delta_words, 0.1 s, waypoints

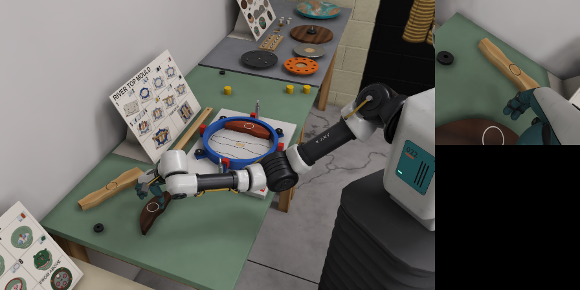R -217 916 890, 1 100 0, -79 1 61, 65, tips 15 7 124, 23 86 125, 6 87 125, -10 41 66, -22 39 60. Base. Camera 970, 0 61 79, 100 1 0

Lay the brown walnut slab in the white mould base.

R down 5 ccw 1 close 1t500500500i500500500m500500500r500500500l500500500 B501500500
